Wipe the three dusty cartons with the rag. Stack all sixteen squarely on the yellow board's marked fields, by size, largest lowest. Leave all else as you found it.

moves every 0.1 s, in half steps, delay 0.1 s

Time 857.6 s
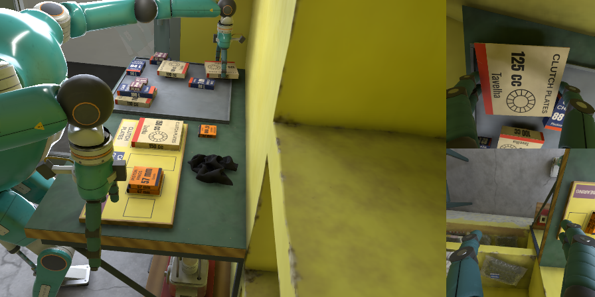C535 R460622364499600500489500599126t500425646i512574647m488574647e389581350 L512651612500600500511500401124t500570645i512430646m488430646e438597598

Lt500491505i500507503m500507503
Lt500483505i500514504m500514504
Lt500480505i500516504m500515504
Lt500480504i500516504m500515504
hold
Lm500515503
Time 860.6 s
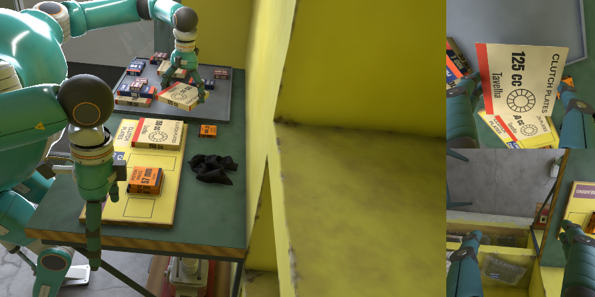C535 R460622365499600500489500599126t500425646i512574647m488574647e389581350 L479641524500600500592500460121t500569647i512431647m488431647e446592588

L459506395500462500500
L460506397499464499500
L465508409497468500500
L471508426499474501500
L480508448500482500500
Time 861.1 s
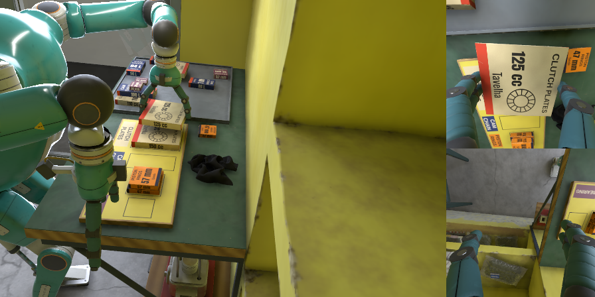C535 R460622364499600500489500599126t500425646i512574647m488574647e389581350 L469643497500600500600500492121t500569647i512431647m488431647e454592569

L488508466500488500500
L494504483
hold
hold
hold
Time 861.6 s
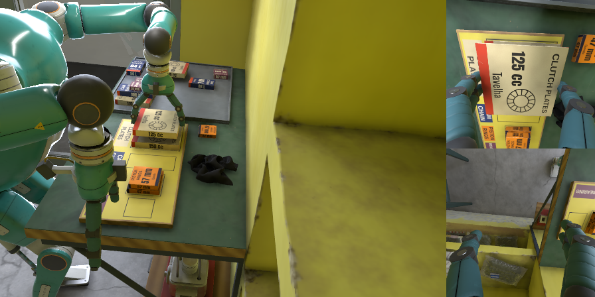C535 R460622365499600500489500599126t500425646i512574647m488574647e389581350 L466645491500600500600500499121t500569647i512431647m488431647e456593564

hold
L500514500500498500500t500482503i500517503m500516503
L500526500
L499524501
L499512501
L500504500i500515503m500514503
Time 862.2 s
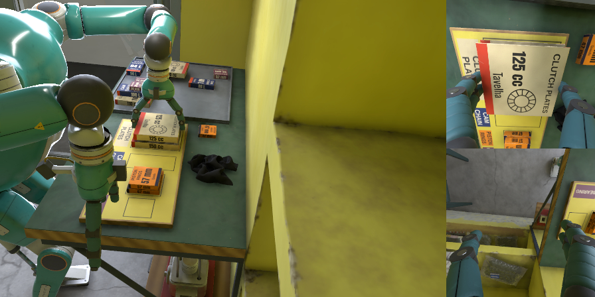C535 R460622364499600500489500599126t500425646i512574647m488574647e389581350 L466649491500600500600500500121t500570646i512432647m488432647e456595565

L500502500
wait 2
Lt500491503i500507502m500507502
Lt500500501i500500501m500500501
Lt500501500i500498500m500498500
Lt500502500i500498500m500498500
Lt500503500i500497500m500497500
Lt500506498i500493498m500493498
Lt500506498
Lt500503498
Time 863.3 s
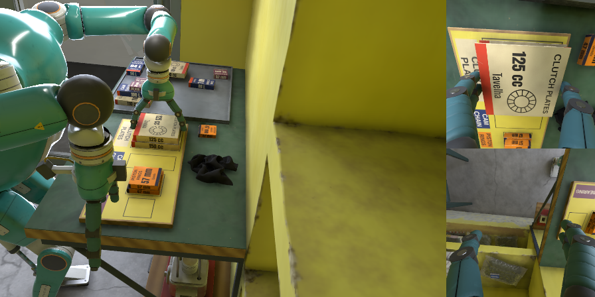C535 R460622364499600500489500599126t500425646i512574647m488574647e389581350 L466649491500600500600500500126t500577645i512426646m488426646e456596565

hold
hold
hold
L500498500
L500494500
L500490500
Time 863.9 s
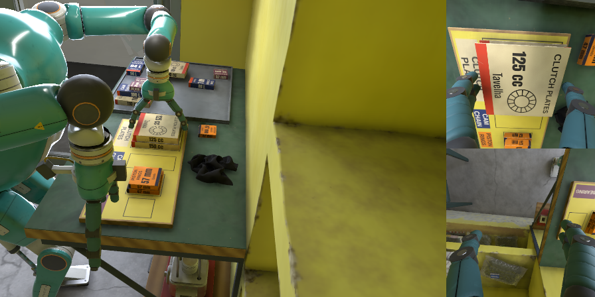C535 R460622364499600500489500599126t500425646i512574647m488574647e389581350 L466649491500600500600500500126t500579643i512423645m488423645e456596565

L500484500
L500474500
L500474500
L500486500
hold
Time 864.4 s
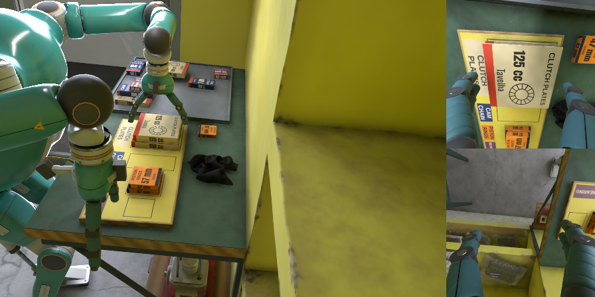C535 R460622364499600500489500599126t500425646i512574647m488574647e389581350 L466644491500600500600500500126t500579643i512423645m488423645e456593565

hold
L506484514500504500500t500493502i500504502m500504502
L512472531500512500500t500483502i500512502m500511502
L522474556500520500500m500511502
L531484578500528500500t500488500i500512500m500512500
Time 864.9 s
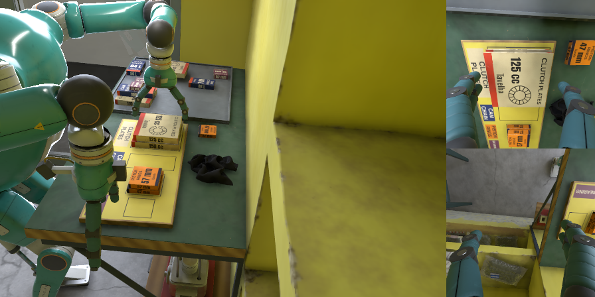C535 R460622364499600500489500599126t500425646i512574647m488574647e389581350 L469639498500600500600500492116t500565645i512433647m488432647e454591570

L535492594500534500500t500494500i500511500m500511500
L538498599500536500500t500495500i500511499m500511499
L540500601500536500500i500512500m500511500
L538502599500536500500t500496500i500512500m500512500
L538504599500536500500t500495500i500506500m500511500
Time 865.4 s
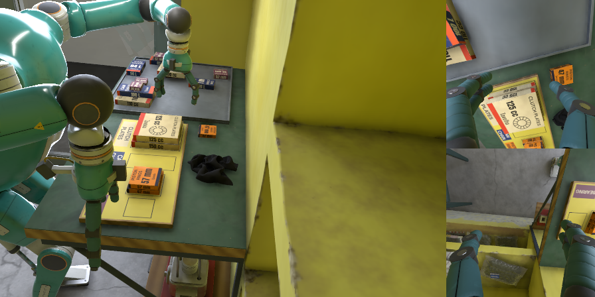C535 R460622364500600500489500599126t500425646i512574647m488574647e389581350 L478639522500600500593500463094t500558646i512447646m488446646e447592586

L537504598501534499500t500493500i500505500m500505500
L537504598501534499500t500491500i500504500m500504500
L538504596500536500500t500494500i500501500m500501500
L540506598500536500500t500499500i500505500m500506500
L538508599501536499500t500501500i500502500m500502500e470494529
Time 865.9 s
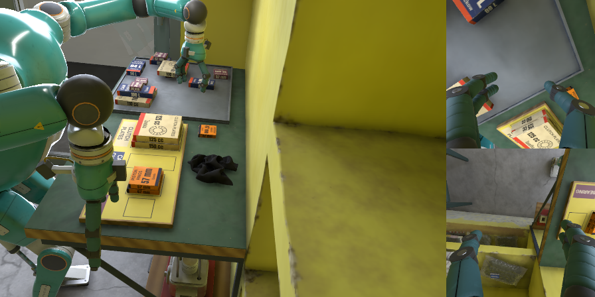C535 R460622364500600500489500599126t500425646i512574647m488574647e389581350 L489640551500600499574500433077t500549646i512454646m488455647e435593602

L537506598501536499500t500497500m500501500
L538506599501536499500t500495500i500504500m500503500
L538510599503536500500t500488500i500509500m500508500
L540506598501536499500t500499500i500501500m500501500
L538508599500536500500t500501500i500497500m500497500
